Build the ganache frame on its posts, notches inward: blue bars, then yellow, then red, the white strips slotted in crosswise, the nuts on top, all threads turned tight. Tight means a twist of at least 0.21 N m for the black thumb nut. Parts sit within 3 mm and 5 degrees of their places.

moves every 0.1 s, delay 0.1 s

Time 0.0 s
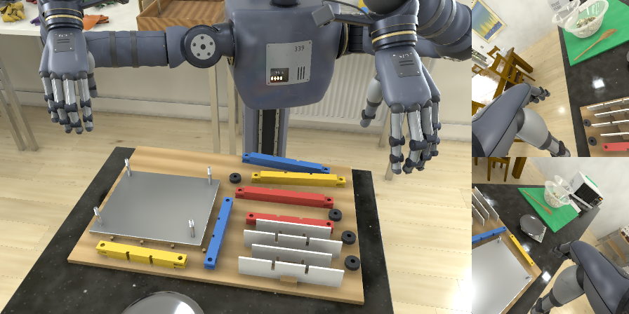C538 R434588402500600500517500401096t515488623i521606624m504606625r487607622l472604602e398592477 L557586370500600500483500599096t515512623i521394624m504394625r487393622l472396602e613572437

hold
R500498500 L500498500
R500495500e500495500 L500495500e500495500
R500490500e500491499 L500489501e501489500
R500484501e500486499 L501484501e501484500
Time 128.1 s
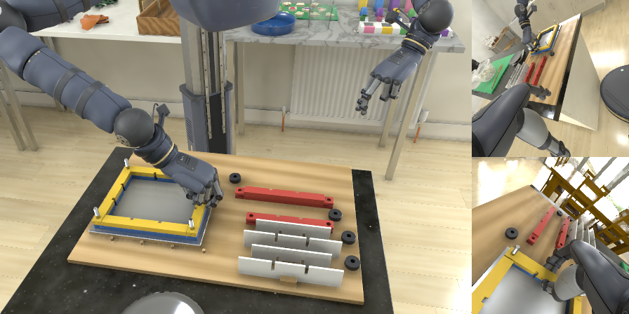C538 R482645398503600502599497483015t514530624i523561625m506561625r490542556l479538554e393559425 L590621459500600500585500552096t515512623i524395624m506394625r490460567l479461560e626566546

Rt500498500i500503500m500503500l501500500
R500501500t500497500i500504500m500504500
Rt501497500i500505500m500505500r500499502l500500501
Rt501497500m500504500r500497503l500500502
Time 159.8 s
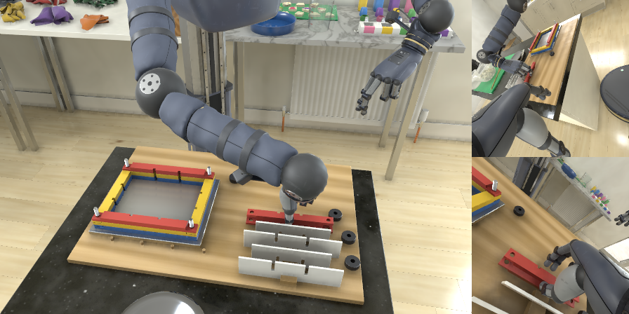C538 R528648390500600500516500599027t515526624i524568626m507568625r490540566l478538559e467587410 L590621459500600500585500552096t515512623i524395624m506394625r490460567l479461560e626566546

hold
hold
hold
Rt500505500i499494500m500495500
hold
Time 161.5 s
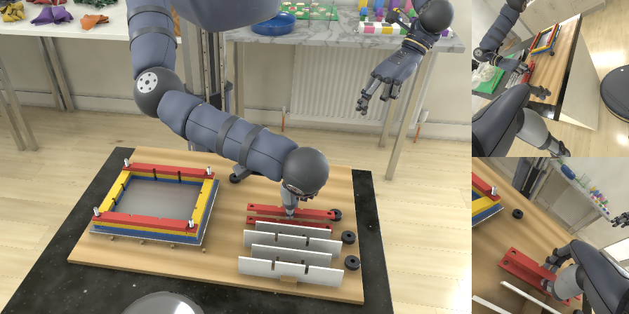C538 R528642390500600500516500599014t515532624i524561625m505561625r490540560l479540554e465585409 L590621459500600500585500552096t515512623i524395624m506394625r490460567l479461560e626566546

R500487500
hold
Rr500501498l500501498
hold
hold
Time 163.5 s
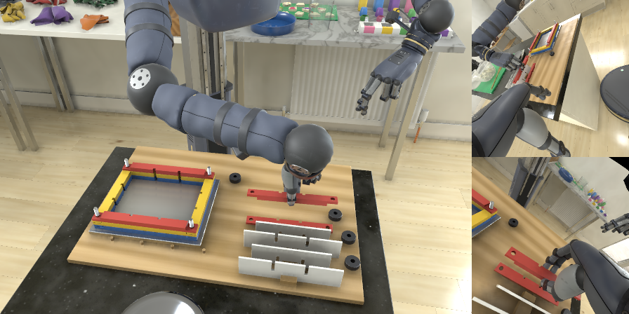C538 R528632390500600500516500599014t515532624i524561625m505561625r490542557l480538554e463582407 L590621459500600500585500552096t515512623i524395624m506394625r490460567l479461560e626566546

R499493500
hold
hold
hold
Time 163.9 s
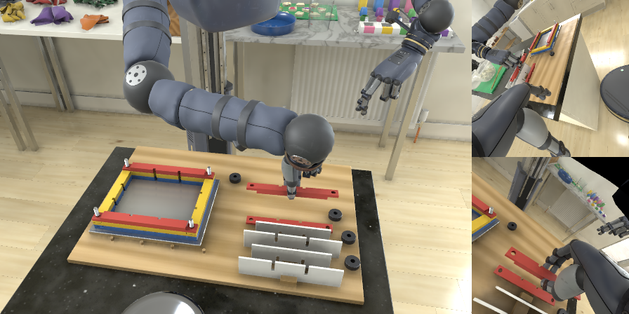C538 R528629390500600500516500599014t515532624i524561625m505561625r490542557l480538554e463581406 L590621459500600500585500552096t515512623i524395624m506394625r490460567l479461560e626566546

B500500498
B500500491
B500500481
R499500499 B500500470
B500500461
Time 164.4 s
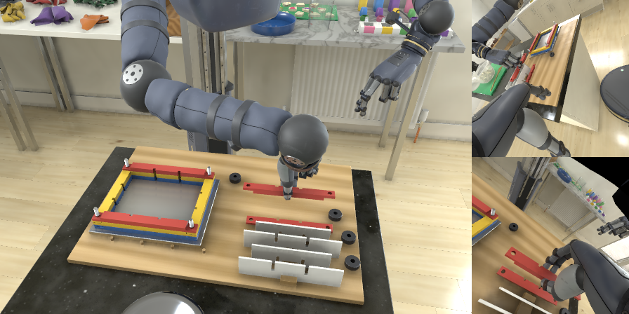C538 R524629389500600500520500598014t515532624i524561625m505561625r490542557l480538554e457581408 L588621456500600500587500549096t515512623i524395624m506394625r490460567l479461560e627566539

R498500499 L498500499 B500500452
B500500444
L499500499 B500500437
B500500431
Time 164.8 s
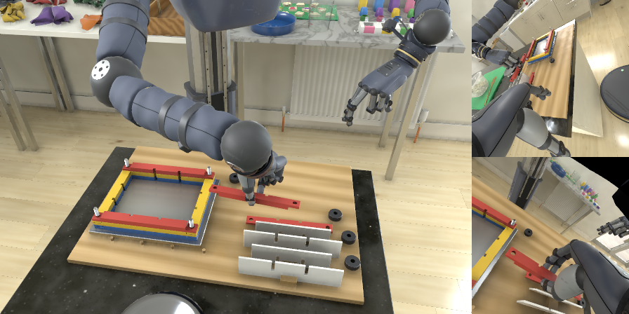C538 R502629385500600500534500594014t515532624i524561625m505561625r490542557l480538554e439581414 L576621442500600500594500535096t515512623i524395624m506394625r490460567l479461560e627566517

R499500500 L499499500 B500500426
B500500423
B500500420
R499499501 B500500418
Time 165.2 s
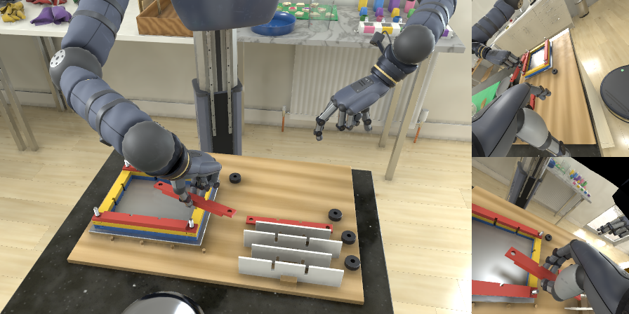C538 R471629386500600500554500584014t515532624i524561625m505561625r490542557l480538554e415581429 L555621425500600500599500514096t515512623i524395624m506394625r490460567l479461560e622566486

B500500418
B500500419
B500500421
B500500425
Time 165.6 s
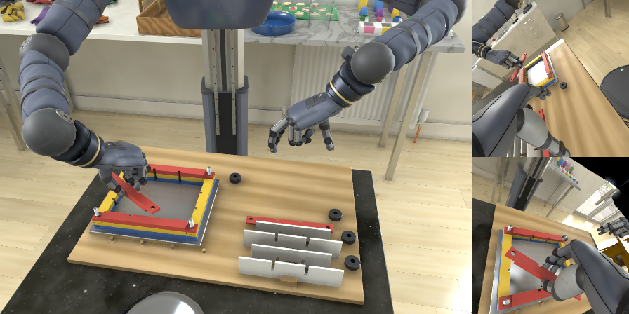C538 R438629395500600500573500569014t515532624i524561625m505561625r490542557l480538554e394581450 L529621412500600500599500489096t515512623i524395624m506394625r490460567l479461560e609566456

B500500430
B500500436
B500500443
B500500451
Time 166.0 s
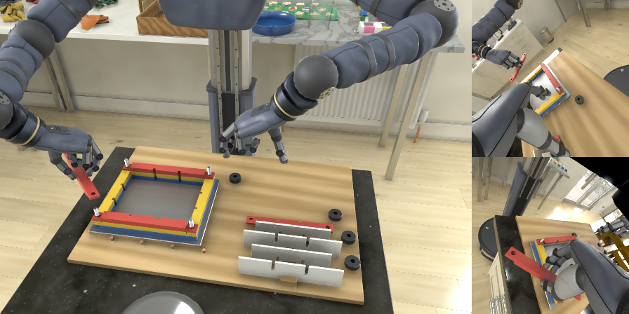C538 R413629408500600500585500552014t515532624i524561625m505561625r490542557l480538554e382581470 L506621407500600500595500469096t515512623i524395624m506394625r490460567l479461560e593566434

L501500500 B500500460
R502500499 B500500469
B500500479
L502500500 B500500488
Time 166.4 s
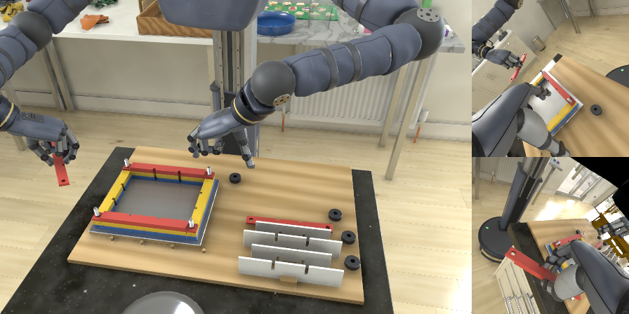C538 R401629417500600500590500543014t515532624i524561625m505561625r490542557l480538554e377581481 L492621406500600500591500459096t515512623i524395624m506394625r490460567l479461560e584566424

R501499500
hold
R501499500
hold
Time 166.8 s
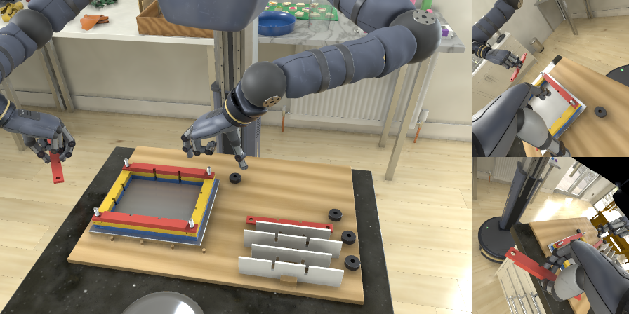C538 R399629418500600500591500541014t515532624i524561625m505561625r490542557l480538554e377581482 L491621405500600500591500458096t515512623i524395624m506394625r490460567l479461560e583566424

hold
hold
R505497499500503499500
R512495496501506498500
